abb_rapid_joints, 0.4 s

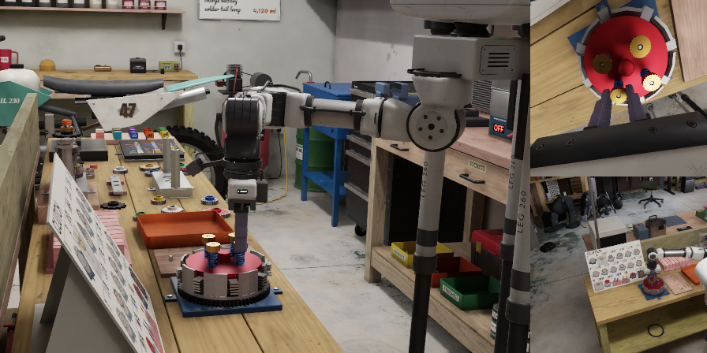R joints 49 91 -85 111 93 -94 -94, 700 57 109, 0 0 -100, -39 -92 0, 23. Torso joints 675. Base. Camera 1221 1221 511, -43 -88 -22, -90 43 2
MoveAbsJ [48.6,91.1,-85.2,111.3,92.8,-93.9,-94.3], vmax, fine, tool0;
g_MoveTo 23.2;
Set_torso [675.0];
Set_base [0.0,0.0,0.0];

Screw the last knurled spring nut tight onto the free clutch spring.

MoveAbsJ [48.7,94.3,-86.2,111.2,95.3,-92.0,-40.9], vmax, fine, tool0;
g_MoveTo 0.3;
Set_torso [666.6];
Set_base [-0.2,-0.1,0.0];
